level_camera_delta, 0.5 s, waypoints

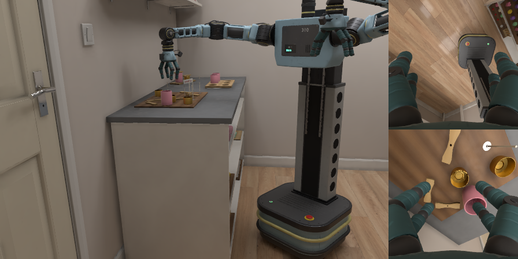R -141 205 1797, 0 100 0, 64 0 -77, 62, tips 18 -39 131, 19 39 131, -19 39 131, -19 -39 131. L 504 77 1254, 0 100 0, -64 0 77, 112, tips 19 66 131, 19 -66 131, -19 -66 131, -19 66 131. Base. Camera 1171, -1 27 96, 100 4 0

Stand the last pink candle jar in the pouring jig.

R500500501500500500501t500499500i500501500m500500500r500500500 L501500501500500500500 B527527558
